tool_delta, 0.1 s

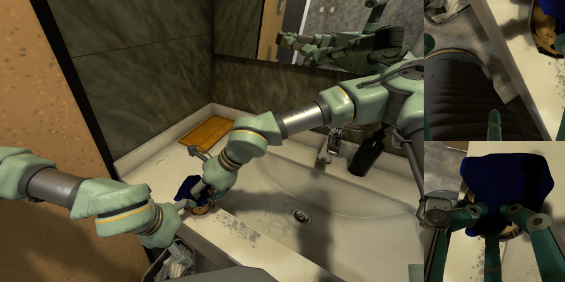R -28 438 344, -45 89 9, 71 30 63, 8, tips 0 -16 146, 8 7 148, -10 2 146. L -91 476 250, 20 93 32, 48 -38 79, 141, tips 0 78 146, 68 -39 147, -68 -39 146. Base. Head -10 36. Camera 503, 0 59 81, 100 0 0

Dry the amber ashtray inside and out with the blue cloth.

R506490507501499497501t500519490i475483480m525489483 L500498503502500500485t500494502i500499500m500500500 B500500500
